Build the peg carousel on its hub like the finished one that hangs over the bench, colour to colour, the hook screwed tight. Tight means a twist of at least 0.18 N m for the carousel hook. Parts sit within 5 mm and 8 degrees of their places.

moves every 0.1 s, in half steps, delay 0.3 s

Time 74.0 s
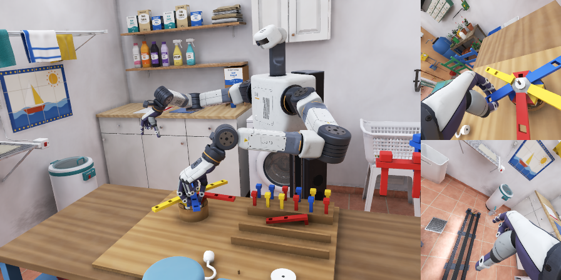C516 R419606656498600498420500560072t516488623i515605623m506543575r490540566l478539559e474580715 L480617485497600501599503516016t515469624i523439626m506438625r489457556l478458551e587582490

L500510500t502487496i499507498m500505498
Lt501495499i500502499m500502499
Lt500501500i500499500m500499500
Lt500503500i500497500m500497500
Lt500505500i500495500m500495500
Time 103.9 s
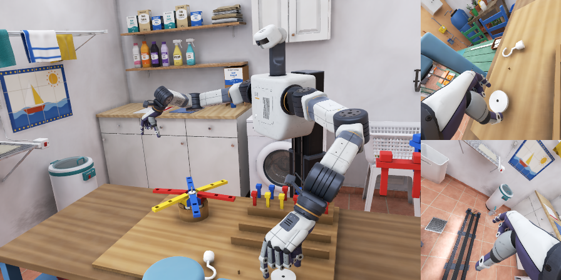C516 R419606656498600498420500560072t516488623i515605623m506543575r490540566l478539559e474580715 L534630415500600499592500539047t515495624i515410625m506456574r490460566l478461560e601570489

L500506500t500496500i500505500
Li500505500
Lt500498500i500503500
Lt501491499i501509499m500500498r500500498l500500498
L500498500t501484498i502516498m500500497r500500497l501500497
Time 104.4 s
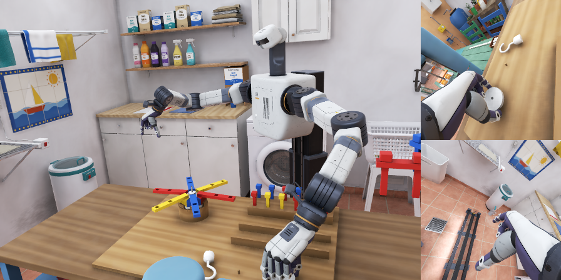C516 R419606656498600498420500560072t516488623i515605623m506543575r490540566l478539559e474580715 L534636415500600499592500539037t515489624i515419625m506456574r490460566l478461560e600572489

L500484500502502499500t501483498i502517498m500500497r500500497
L498466505t501482498i502519497m500500497r500500497l501499497
L487452522500508500500t501482498m501500497r500500497
L475448543500518500500i501518497m501500497r500500497l500500498
L458452571500530500500m500500497r500500497l500500498
L441458594500538500500
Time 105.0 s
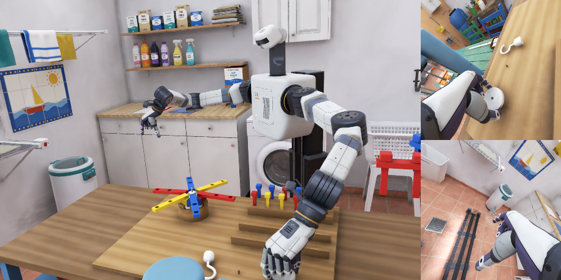C516 R419606655498600498420500560072t516488623i515605623m506543575r490540566l478539559e474580715 L533633415500600500593500538034t515488624i516421625m506456571r490460563l479460557e600571489

L433462608500544500500t502481498m500500497r500499497l500499498e510486498
L430460611500546500500e497486499
L431458613502546499500m500500497l500499498
L431460613502548499500
L429460614503548501500m500499498r500499499l500499499
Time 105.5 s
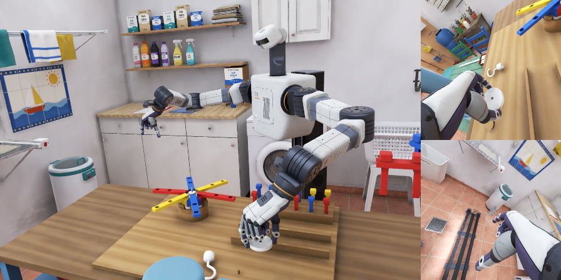C516 R419606656498600498420500560072t516488623i515605623m506543575r490540566l478539559e474580715 L522622434500600499599500512034t515488624i515421625m506456566r490460559l479460553e605567489

L430460611503546501500
L430460611502546499500
Re501500502 L431460613500546500500r499499499e439488497
L431468613500546500500e432484501
L432476610500546500500
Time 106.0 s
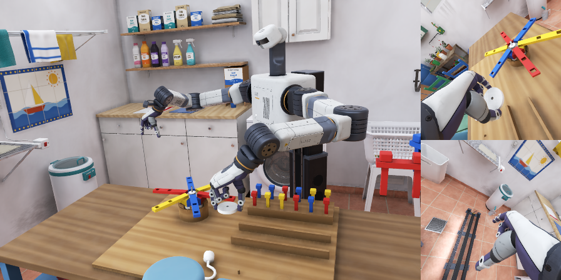C516 R419606656498600498420500560072t516488623i515605623m506543575r490540566l478539559e474580715 L503611464500600500595500470034t515488624i515421625m506455563r490459557l478458551e598566489

L433488608502544499500
L437500602502542499500
L449518581502534499500
L465532556500524500500
L484534527
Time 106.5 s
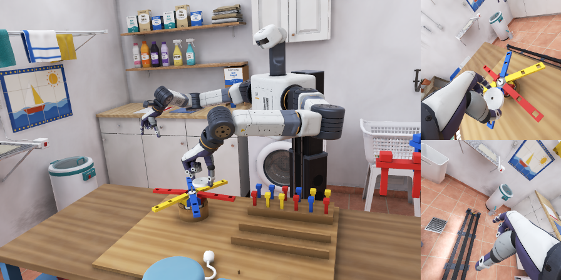C516 R419606656498600498420500560072t516488623i515605623m506543575r490540566l478539559e474580715 L485604492500600499575499434034t515488624i515421625m506455563r490458556l478458551e580564489

L495530510501504502500
L500518500
L500506500
hold
hold
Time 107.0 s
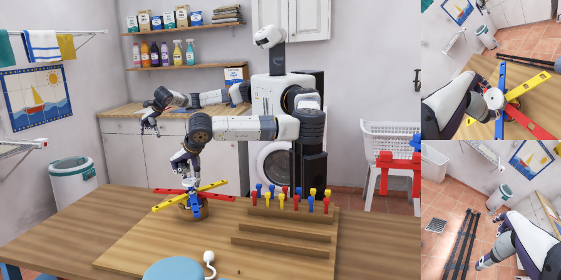C516 R419606656498600498420500560072t516488623i515605623m506543575r490540566l478539559e474580715 L477610506500600499561499421034t515488624i515421625m506455563r490458556l478458551e570567491

hold
hold
hold
hold
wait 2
L501502497
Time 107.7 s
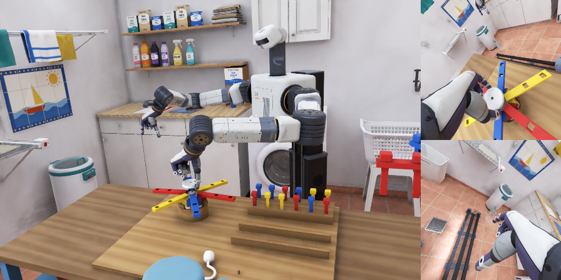C516 R419606656498600498420500560072t516488623i515605623m506543575r490540566l478539559e474580715 L477611506500600500561500421034t515488624i515421625m506455563r490458556l478458551e570568491

L500504496
L501508497
L500508500
L500508500e502494499
L500508500
L500508500
L500508500
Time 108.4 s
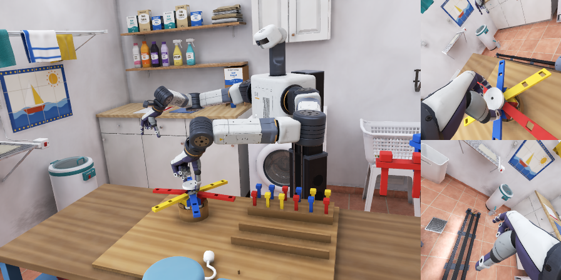C516 R419606656498600498420500560072t516488623i515605623m506543575r490540566l478539559e474580715 L478612505500600500561500421034t515488624i515421625m506455563r490458556l478458551e570568491

hold
L500502500
hold
hold
hold
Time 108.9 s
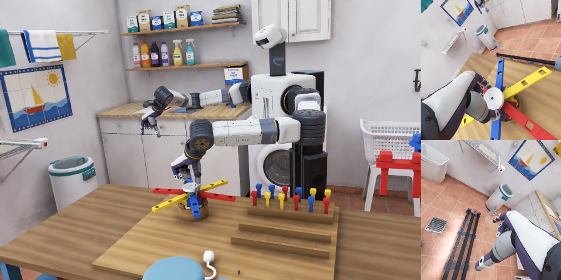C516 R419606656498600498420500560072t516488623i515605623m506543575r490540566l478539559e474580715 L477614505500600500561500421034t515488624i515421625m506455563r490458556l478458551e570568491

hold
hold
hold
hold
hold
hold
hold
Lt503481497r500499500
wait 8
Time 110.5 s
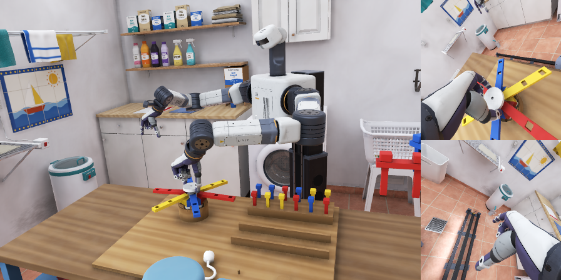C516 R419606656498600498420500560072t516488623i515605623m506543575r490540566l478539559e474580715 L477614505500600500561500421034t516488624i515421625m506455563r490457556l478458551e570568491

Lt501482498
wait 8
Lt500482497
hold
L500502500
L500506500
L500512500501500502500
L500514500
L500512500
L500508500t501483498i501516498
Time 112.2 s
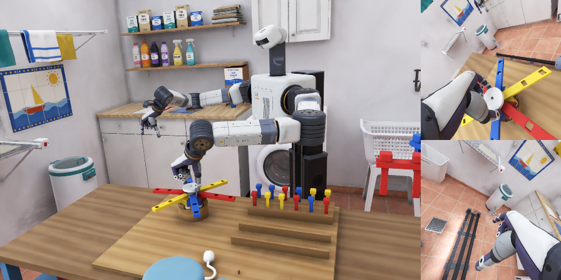C516 R419606656498600498420500560072t516488623i515605623m506543575r490540566l478539559e474580715 L477615505500600500561500421034t515488624i515421625m506455563r490457556l478458551e570568491

L500506500t501493500i501507500
Lt500501500i500499500
Lt500503500i500498500
Lt500504500i500496500
Lt500508500i500491500m500501504r500501502l500501501
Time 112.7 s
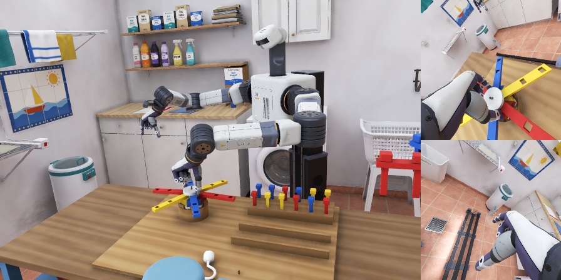C516 R419606656498600498420500560072t516488623i515605623m506543575r490540566l478539559e474580715 L477617505499600500561501421035t515489624i515421625m506455563r490457556l478458551e571569491

Lt500506500m500502507r500500504l501502505
Lt500503500i500495500m500502507r500501503l500501503
Lm500500506r500502506l501501505
Lt500499500m500499504l501501504
Lm500499503r500501505
